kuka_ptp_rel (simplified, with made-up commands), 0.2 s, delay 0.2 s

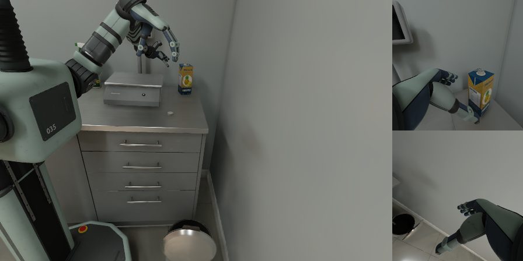R joints 168 -11 67 73 73 -48 -8, 399 78 1288, 0 0 -100, 100 0 0, 81, tips 13 -10 103, 18 89 104, 3 90 105, -11 90 102. L joints 146 23 -89 104 -39 23 60, 289 735 1125, 69 26 -67, 21 -96 -16, 81, tips 13 10 103, 18 -89 104, 3 -89 105, -11 -90 102. Torso joints 724. Camera 545 -480 1395, -3 86 -50, 99 9 9

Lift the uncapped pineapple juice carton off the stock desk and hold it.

L: PTP_REL {A1 -2.92, A2 2.79, A3 6.40, A4 -4.05, A5 10.08, A6 -1.59, A7 11.30}
